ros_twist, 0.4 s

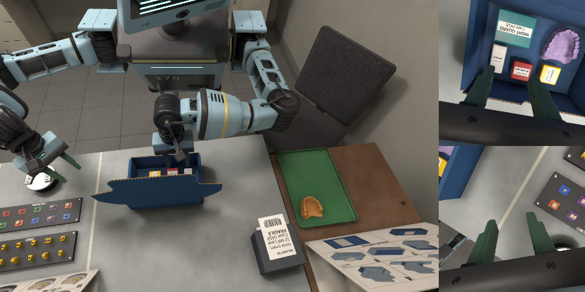R 515 -305 957, 9 28 -95, 76 -64 -12, 40. L 480 3 932, 15 1 -99, 8 -100 0, 47. Base. Camera 848 92 1607, -54 6 -84, 5 100 4

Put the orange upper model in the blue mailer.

right_twist: {linear: {x: 0.000, y: 0.000, z: 0.000}, angular: {x: 0.00, y: 0.00, z: 0.00}}
right_gripper: {position: 0.040}
left_twist: {linear: {x: 0.007, y: 0.273, z: 0.001}, angular: {x: 0.00, y: 0.01, z: 0.02}}
left_gripper: {position: 0.050}
cmd_vel: {linear: {x: 0.000, y: 0.000}, angular: {z: 0.000}}
